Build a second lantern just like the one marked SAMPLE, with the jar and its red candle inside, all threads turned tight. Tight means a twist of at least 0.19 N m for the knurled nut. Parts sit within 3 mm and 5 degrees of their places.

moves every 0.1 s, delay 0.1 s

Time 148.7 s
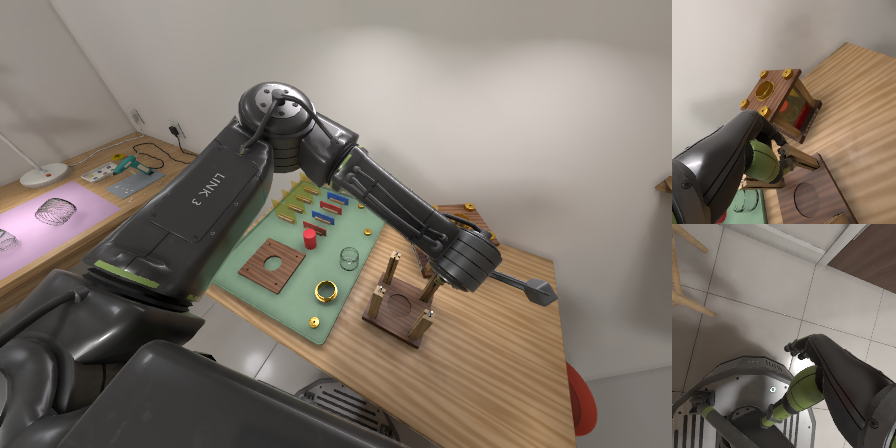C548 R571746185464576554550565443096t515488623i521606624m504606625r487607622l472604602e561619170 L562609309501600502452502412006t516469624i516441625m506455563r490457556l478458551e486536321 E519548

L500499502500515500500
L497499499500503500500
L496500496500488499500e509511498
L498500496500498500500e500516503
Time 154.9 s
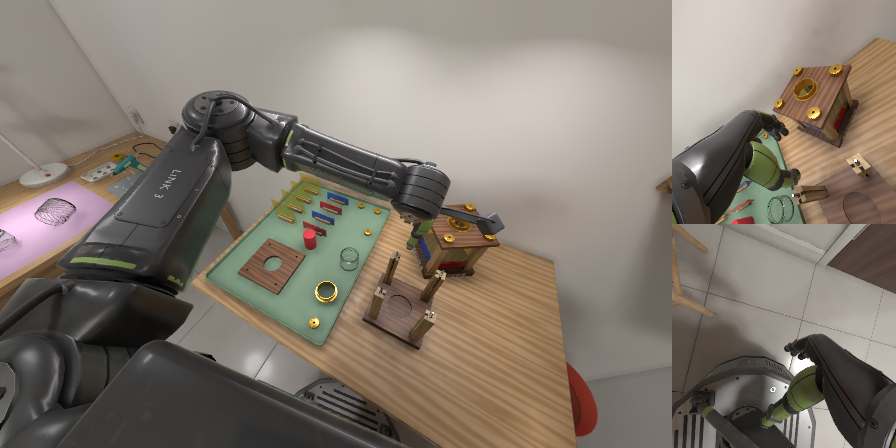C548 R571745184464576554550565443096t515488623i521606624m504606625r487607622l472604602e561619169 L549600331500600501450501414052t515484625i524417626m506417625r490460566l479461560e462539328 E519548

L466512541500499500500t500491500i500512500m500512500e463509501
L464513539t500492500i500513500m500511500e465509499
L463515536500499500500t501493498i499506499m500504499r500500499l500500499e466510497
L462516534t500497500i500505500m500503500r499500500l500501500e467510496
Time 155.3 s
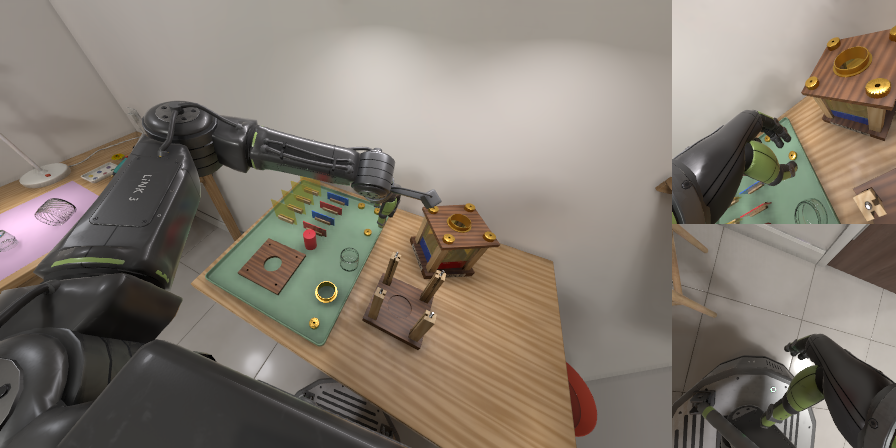C548 R571746184464576554550565443096t515488623i521606624m504606625r487607622l472604602e561619170 L535606349500600501451501413027t515473625i524431626m506432625r490460566l479461560e447543328 E519548

L461517532500499500500t501490497i499506498m500505498r500500499l500500499e469510495
L460517530t499501501i500502500m500502501r500500501l500500501e470510493
L461518527500499500500t500492498i500505499m500505499r500500499l500500499e472509493
L462518525t499505501i501498501m500498501r500500501l500500501e475509492
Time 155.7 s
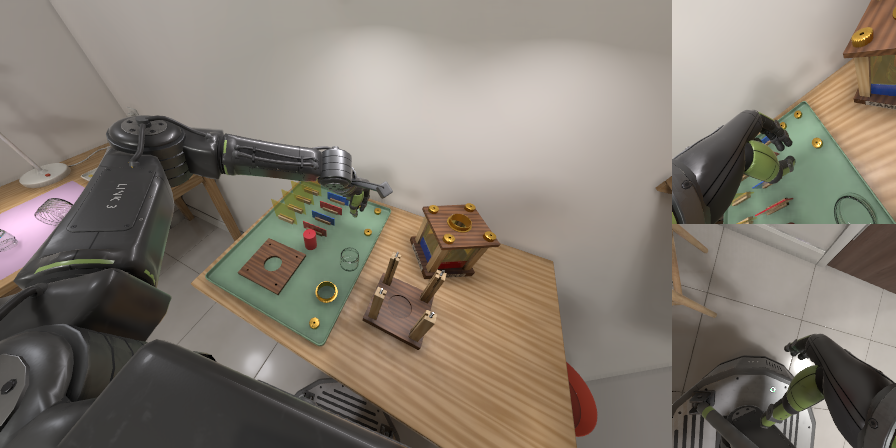C548 R571745184464576554550565443096t515488623i521606624m504606625r487607622l472604602e561619169 L518613363500600500452500412013t516466623i523438625m506437624r490460565l479461559e433547326 E519548

L464517522500499500500e478508492
L466516519
L472513515
L480510511
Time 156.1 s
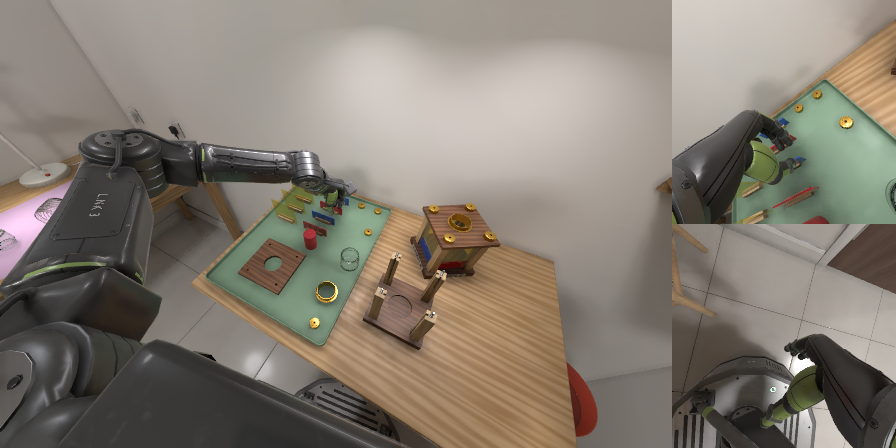C548 R571745184464576554550565443096t515488623i521606624m504606625r487607622l472604602e562619169 L502621374500600500453500412019t515470624i524436625m506436625r490460566l479461560e423551323 E519548

L491505505
L498501501
hold
hold
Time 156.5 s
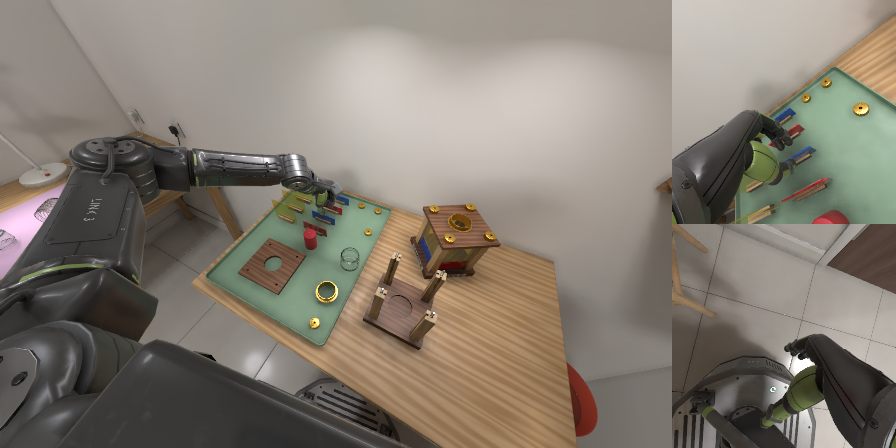C548 R571745184464576554550565443096t515488623i521606624m504606625r487607622l472604602e562619169 L497624376500600500453500412020t515471624i524436626m506435625r490460566l479461560e420553322 E519548

L500499500
hold
L501499500
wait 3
L502507501
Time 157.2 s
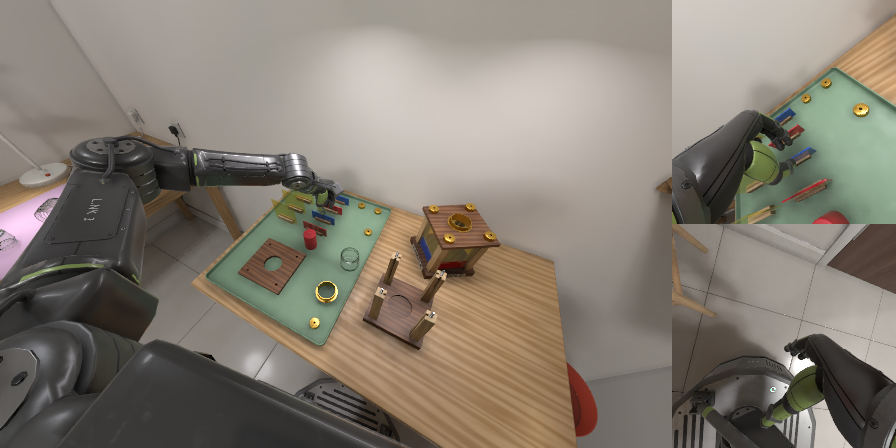C548 R571745184464576554550565443096t515488623i521606624m504606625r487607622l472604602e562619169 L497624377500600500453500412020t515471624i524436626m506435625r490460566l479461560e420553322 E519548

L503513502500501500500
L503515502
L502514501
L501514499
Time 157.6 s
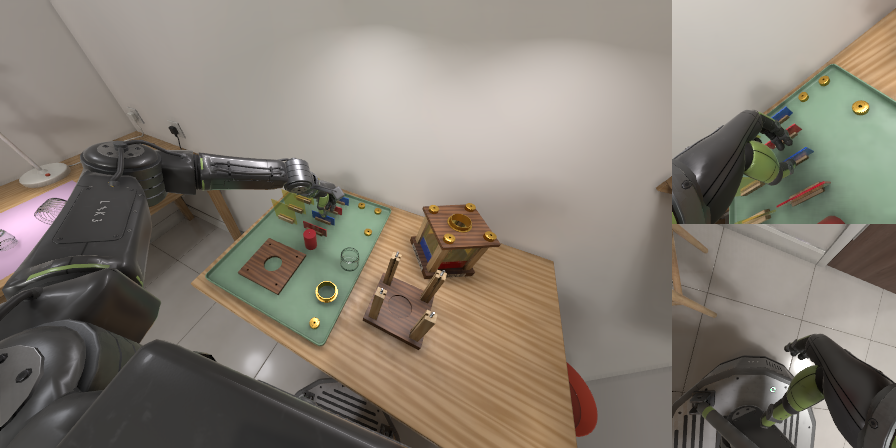C548 R571745184464576554550565443096t515488623i521606624m504606625r487607622l472604602e562619169 L498629377500600500452500412020t515471624i524436626m506435625r490460566l479461560e422555323 E519548

L500512499
L500507500
hold
hold
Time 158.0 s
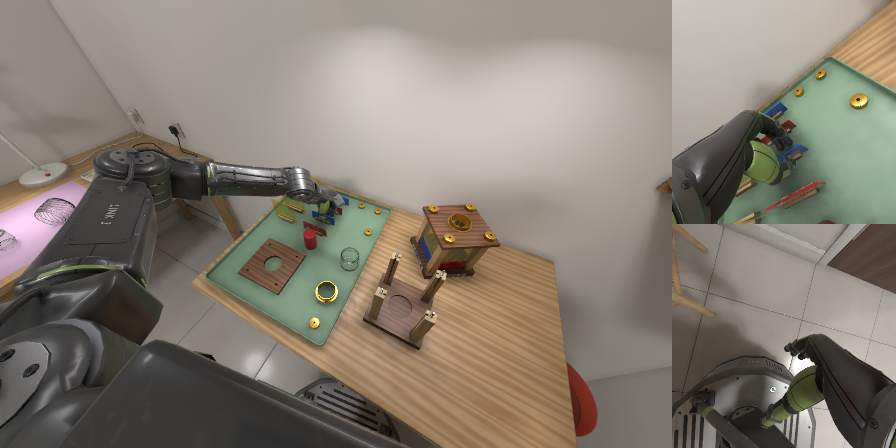C548 R571745184464576554550565443096t515488623i521606624m504606625r487607622l472604602e562619169 L498634377500600500452500412020t515471624i524436626m506435625r490460566l479461560e423558323 E519548

Lt500496500i500506500m500505500
hold
Li500506500m500505500
Lt500497501i500506500m500505500
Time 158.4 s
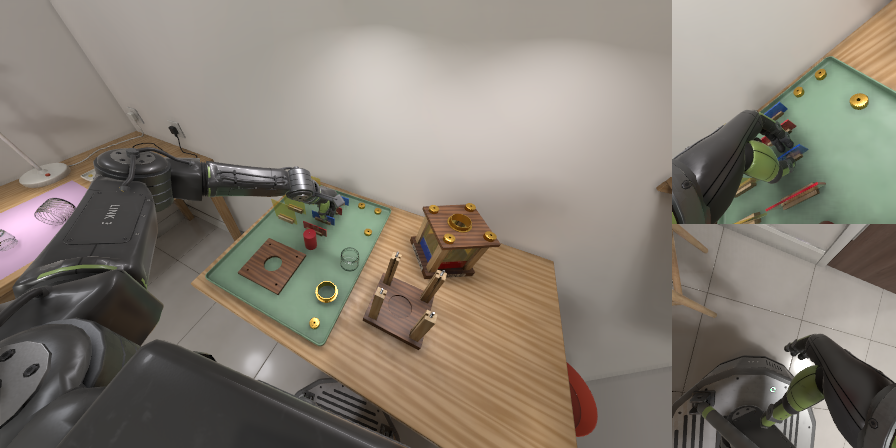C548 R571745184464576554550565443096t515488623i521606624m504606625r487607622l472604602e562619169 L498634377500600500452500412012t515467624i524441626m506440625r490460566l479461560e423558323 E519548

Lt500497501i500506500m500505500
Lt500496500i500506500m500505500
Lt500494500i499505500m500505500
Lt500494500m500505500
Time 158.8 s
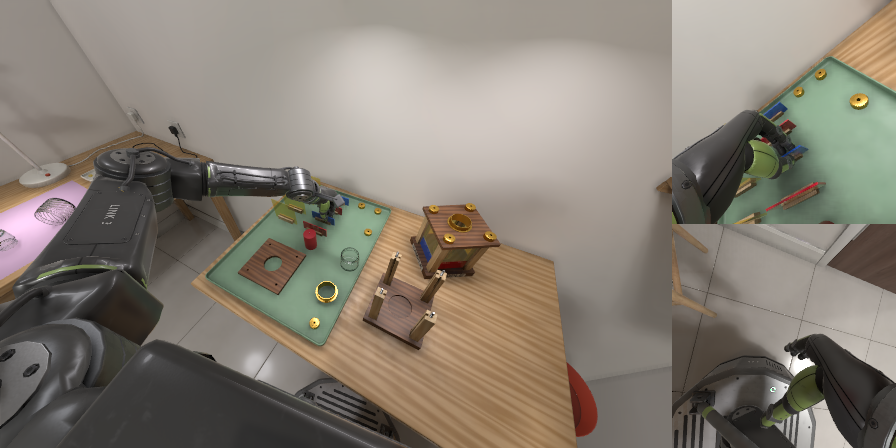C548 R571745184464576554550565443096t515488623i521606624m504606625r487607622l472604602e562619169 L498634377500600500452500412003t515464625i524447626m506445625r490460566l479461560e423558323 E519548

Lt500497499i499504499m500501499
Lt501491496i499506497m500503497r500500498l500500498
Lt502485493i498508496m499505496r500500497l501500497
Lt502484493i497509496
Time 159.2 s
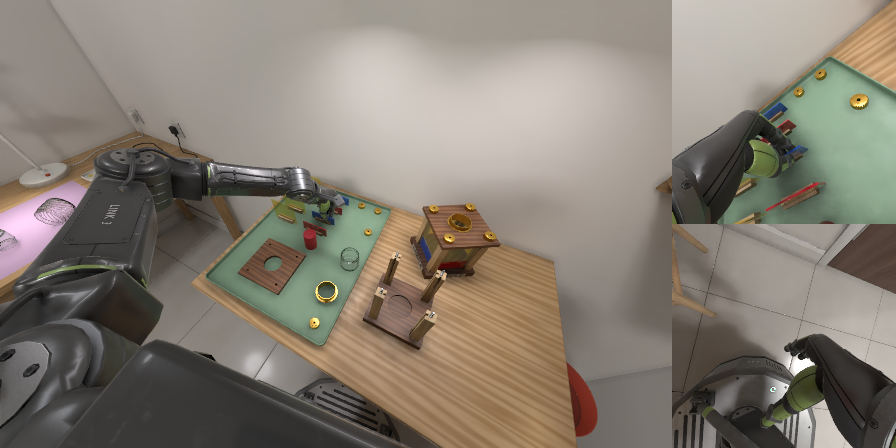C548 R571745184464576554550565443096t515488623i521606624m504606625r487607622l472604602e562619169 L498634377500600500452500412000t515462624i524449626m506448624r490460565l478461559e423558323 E519548

Lt502485495r500500497l501499497
L500499499m500505498r500500497
Ll500500498
Lr500500497l500500498
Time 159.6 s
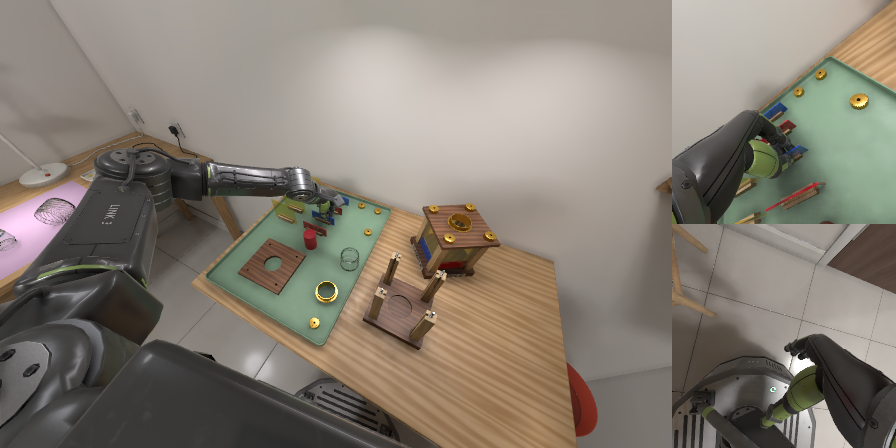C548 R571745184464576554550565443096t515488623i521606624m504606625r487607622l472604602e562619169 L498634377500600500452500412000t515461624i523448626m506448624r490460561l479460556e423558323 E519548

hold
L500498500i498510496r500499497l500499498e501496501
L500493500
L502486499500501500500r500499498l500499498
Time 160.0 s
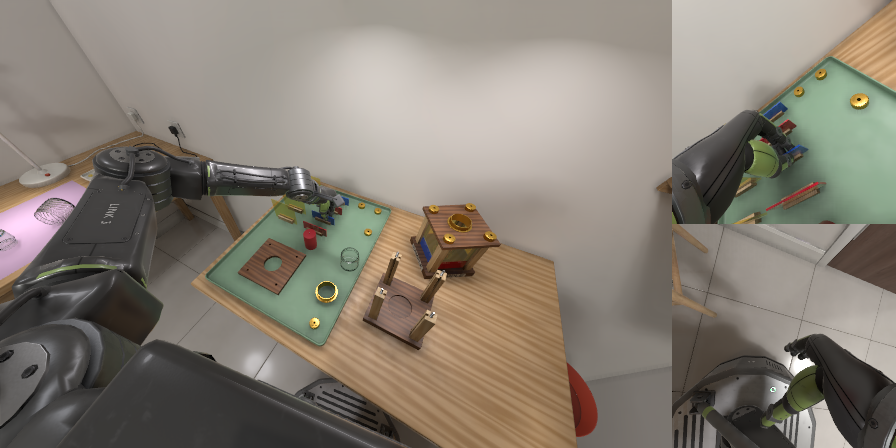C548 R571745184464576554550565443096t515488623i521606624m504606625r487607622l472604602e562619169 L498633377500600500452500412000t515461624i524448626m506448625r490459559l479460553e423557323 E519548

L509476494500504500500
L517469489499508500500r499499498l500499498
L527469483499513501500
L536473478499517501500e515484506
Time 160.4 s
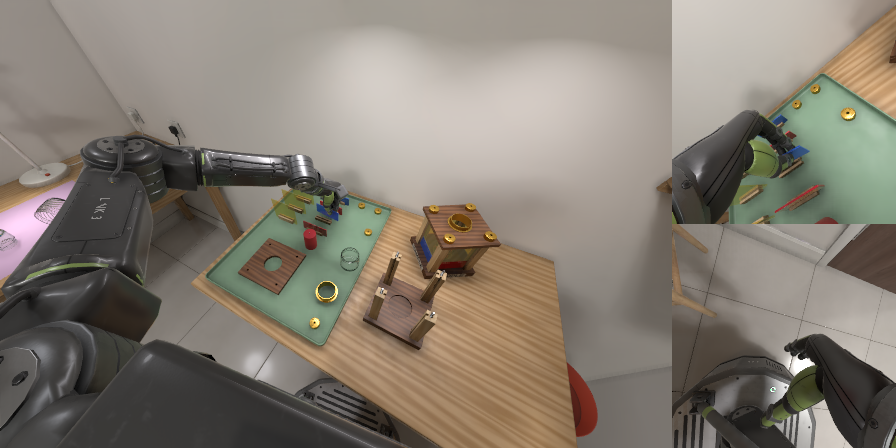C548 R571745184464576554551565443096t515488623i521606624m504606625r487607622l472604602e562619169 L503623374500600500445500417000t515461624i524449626m506448625r490458556l478458551e423553323 E519548

L538476476499519501500e518485506
L538477474499519501500e518487506
L536479472499519500500e518490505
L534479472499519500500
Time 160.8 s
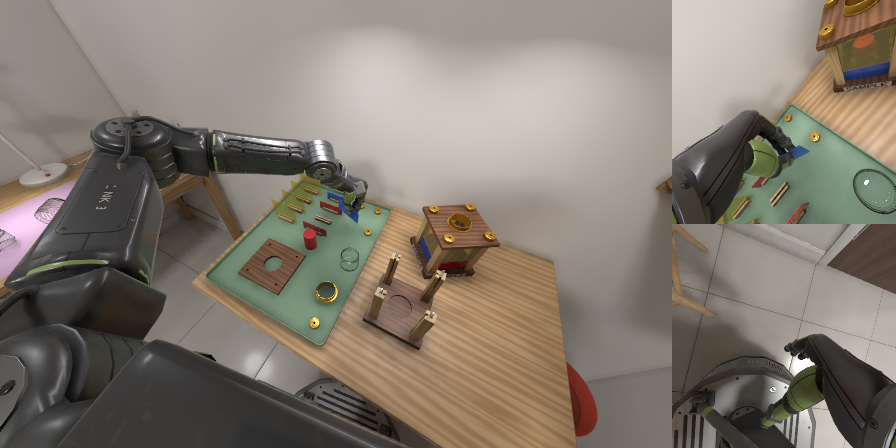C548 R571746184464576554550565443096t515488623i521606624m504606625r487607622l472604602e561619169 L519613363498600499424498435000t515461624i524449626m506447625r490458556l478458551e430547325 E519548

L532480471499519501500
L531480470499518501500
L530482469499518501500
L529483468499519500500e521493503
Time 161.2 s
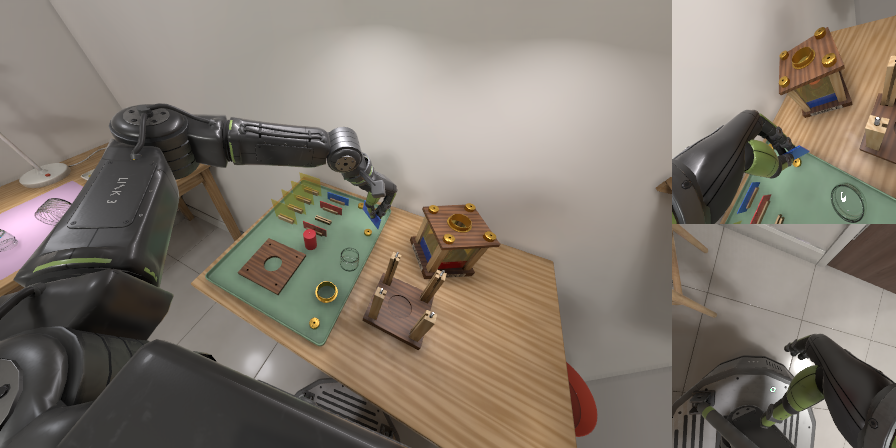C548 R571746184464576554550565443096t515488623i521606624m504606625r487607622l472604602e561619169 L533604350496600499409496459000t515461624i524449626m506447625r490458556l478458551e438543327 E519548

L527484467499519500500
L525485467499518501500
L524486465500518501500
L523486465500518501500
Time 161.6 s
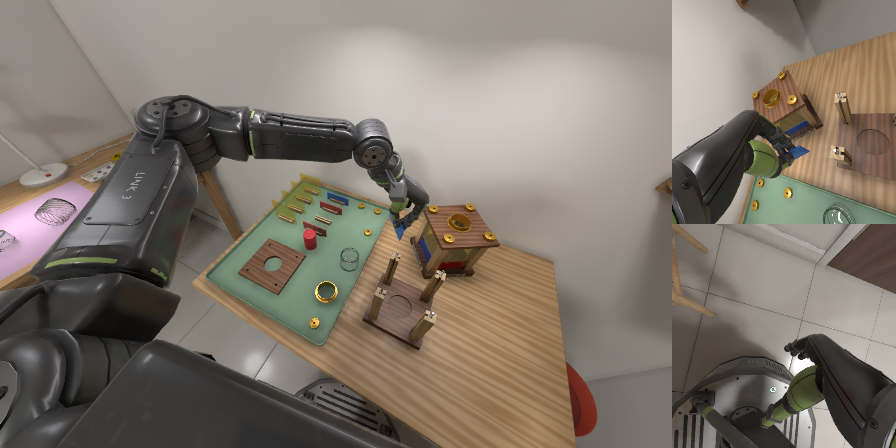C548 R571746184464576554550565443096t515488623i521606624m504606625r487607622l472604602e561619170 L545598335494600499401494487000t515461624i524449626m506447625r490458556l478458551e448541328 E519548

L521487464500518501500
L520488463500519501500e524496499
L518491463499519500500e524497498
L516493462500519500500
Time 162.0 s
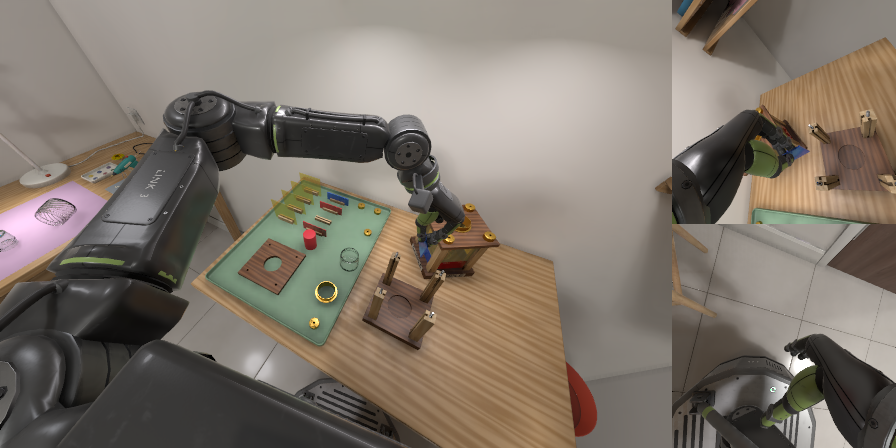C548 R571746184464576554550565443096t515488623i521606624m504606625r487607622l472604602e561619170 L554593319493600502401493515000t515461624i524449626m506447625r490458556l478458551e458540328 E519548

L514495462500518501500
L513496463500517501500
L511498470500515501500
L507498479500511500500
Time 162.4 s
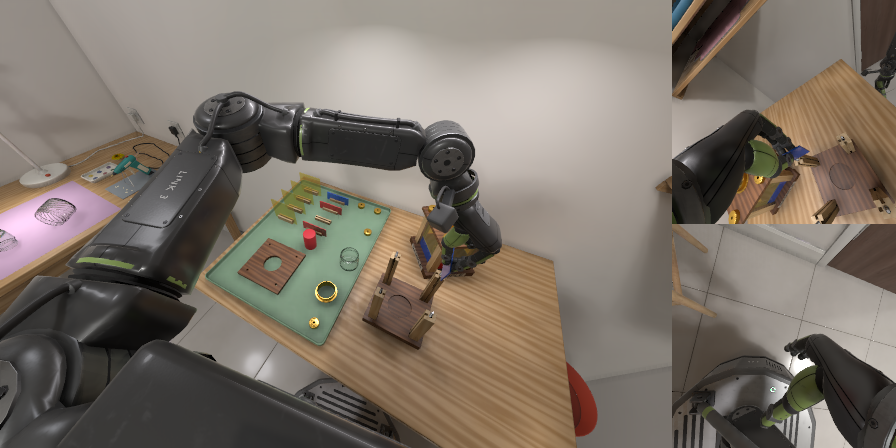C548 R571745184464576554550565443096t515488623i521606624m504606625r487607622l472604602e561619169 L561591303492600504409491541000t515461624i524449626m506447625r490458556l478458551e468540327 E519548

L502499489499505500500
L499499497
hold
hold
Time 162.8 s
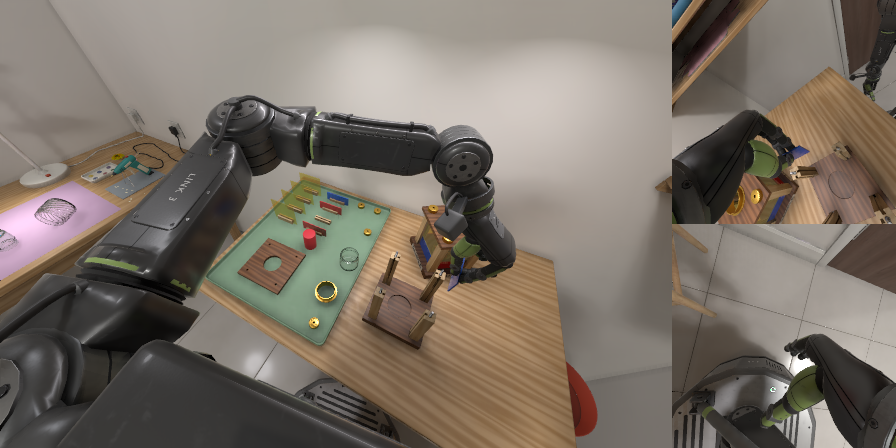C548 R571745184464576554550565443096t515488623i521606624m504606625r487607622l472604602e561619169 L562591299492600504412491547000t515461624i524449626m506447625r490458556l478458551e473541326 E519548

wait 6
L498499500
hold
hold
hold
L491500495503499498500
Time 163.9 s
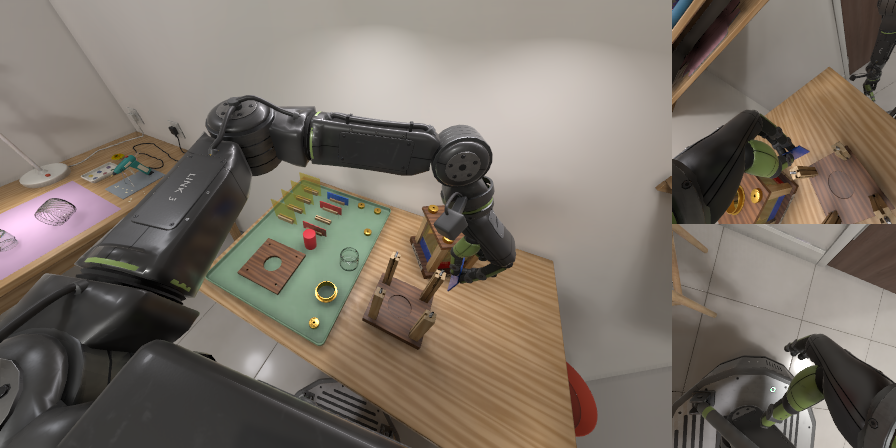C548 R571745184464576554550565443096t515488623i521606624m504606625r487607622l472604602e561619169 L562591299492600504412491547000t515461624i524449626m506447625r490458556l478458551e472541326 E519548

L483500489505497495500
L479502486505496494500e477487502
L479506486505496494500e481487500
L487510490
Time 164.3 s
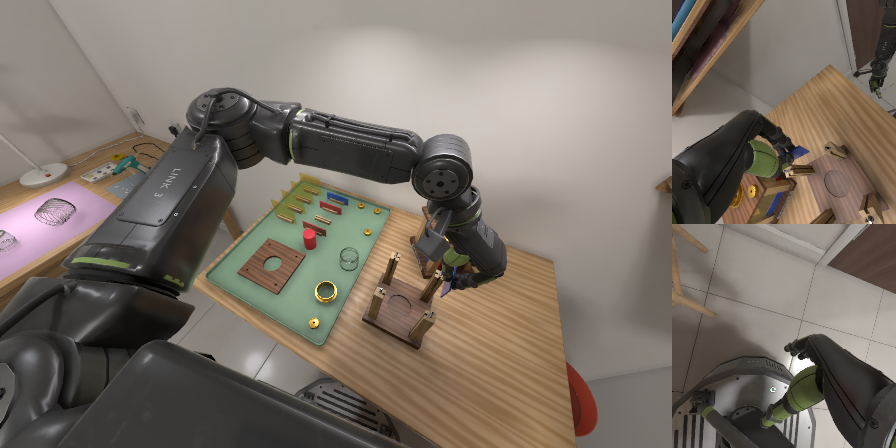C548 R571746184464576554550565443096t515488623i521606624m504606625r487607622l472604602e561619170 L556592295497600509410494543000t515461624i524449626m506447625r490458556l478458551e466537327 E519548

L496512496
L500510500
L500507501
L499503501
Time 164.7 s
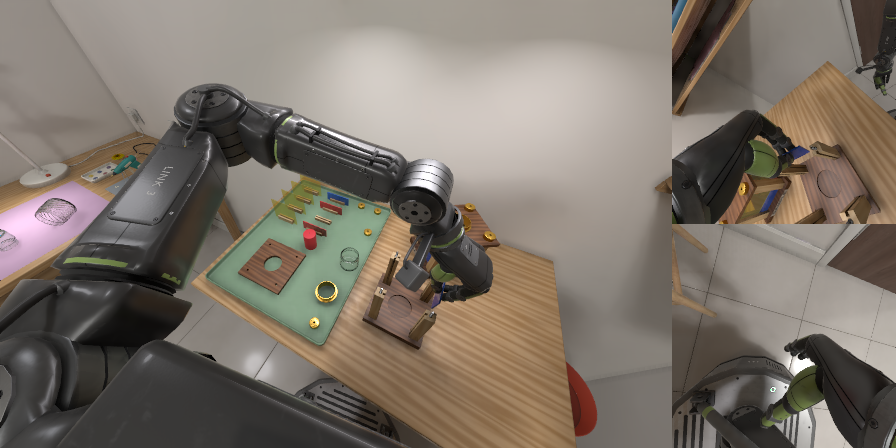C548 R571746184464576554550565443096t515488623i521606624m504606625r487607622l472604602e561619170 L554596293500599512409495542000t515461624i524449626m506447625r490458556l478458551e463537327 E519548

hold
hold
hold
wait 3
L500500500
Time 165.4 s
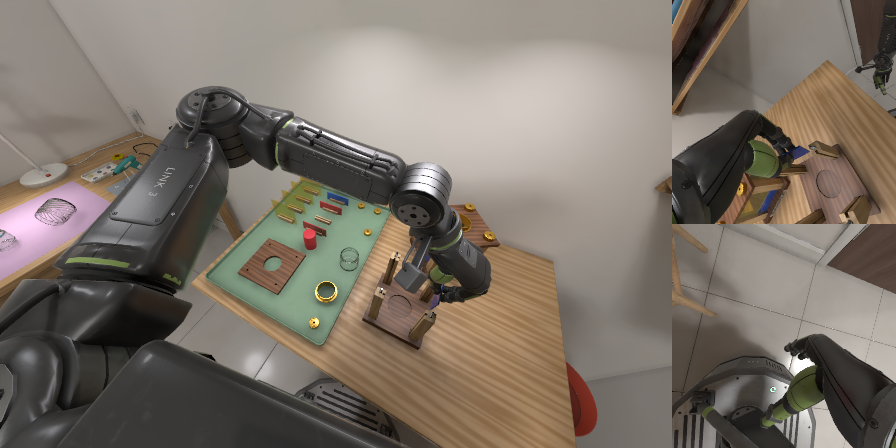C548 R571746184464576554550565443096t515488623i521606624m504606625r487607622l472604602e561619170 L554597293500599512409495542000t515461624i524449626m506447625r490458556l478458551e463538328 E519548

L501501500500499500500
L501502500
L501502499
L502502499500500499500
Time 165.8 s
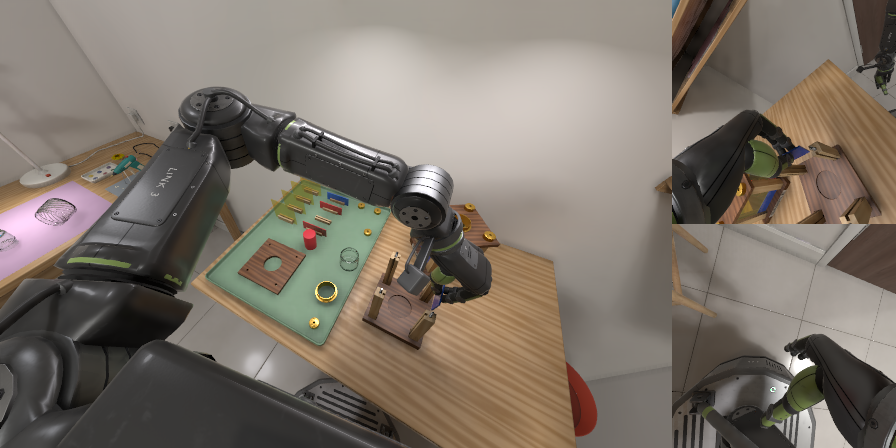C548 R571746184464576554550565443096t515488623i521606624m504606625r487607622l472604602e561619170 L554598292500599512409495541000t515461624i524449626m506447625r490458556l478458551e464538327 E519548

L502501499
hold
L499500500
L496500501
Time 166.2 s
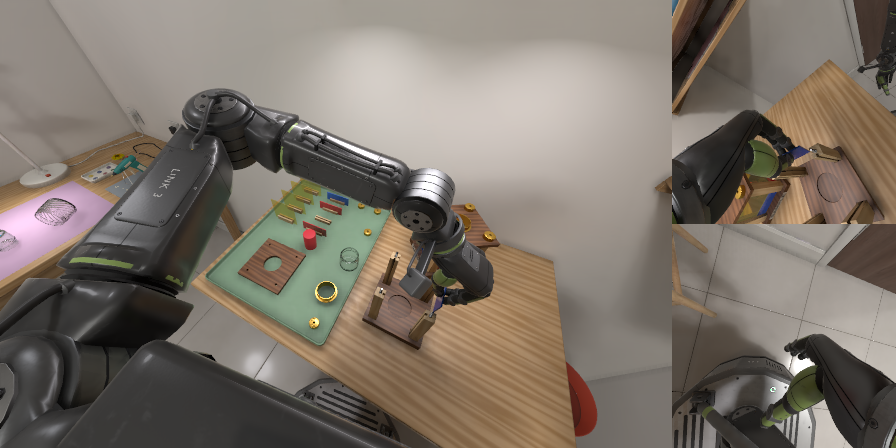C548 R571746184464576554550565443096t515488623i521606624m504606625r487607622l472604602e561619170 L555599292501599512409496541000t515461624i524449626m506447625r490458556l478458551e465539327 E519548

L494500503
hold
L498500501
L502500499
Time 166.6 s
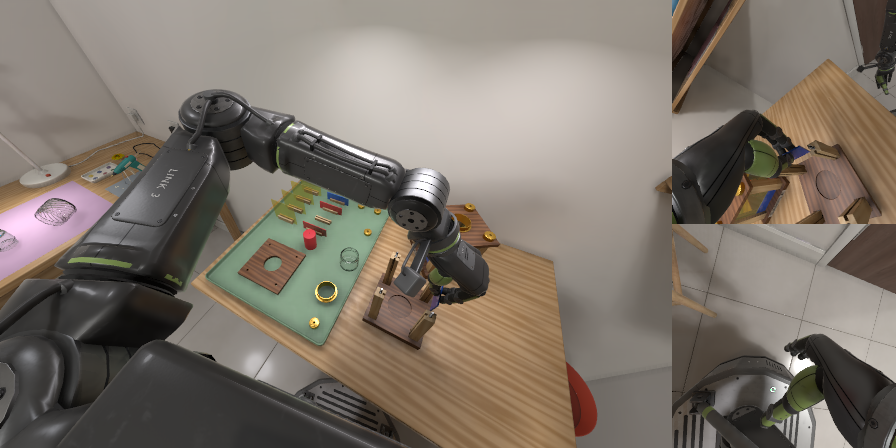C548 R571746184464576554550565443096t515488623i521606624m504606625r487607622l472604602e561619170 L554599293501599512409496541000t515461624i524449626m506447625r490458556l478458551e464539328 E519548

L504500498
L503500498
L500500500
L496500502
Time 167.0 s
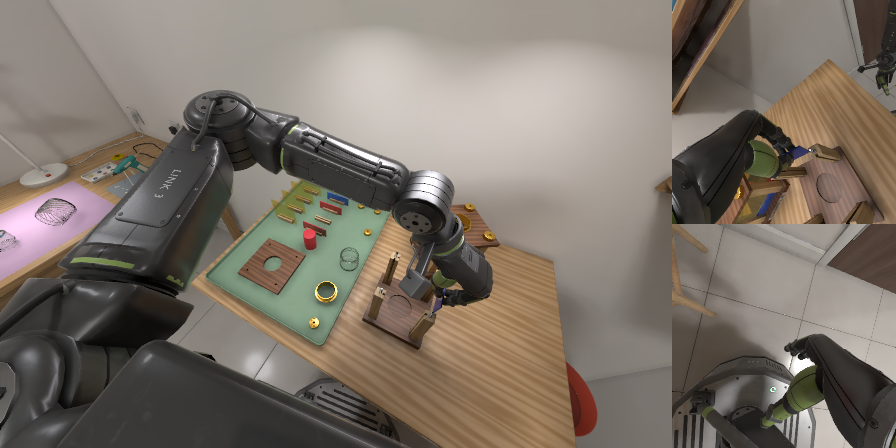C548 R571746184464576554550565443096t515488623i521606624m504606625r487607622l472604602e561619170 L555599292500599512409496541000t515461624i524449626m506447625r490458556l478458551e465539328 E519548

L494499503
L495499502
L498500501
L502500499
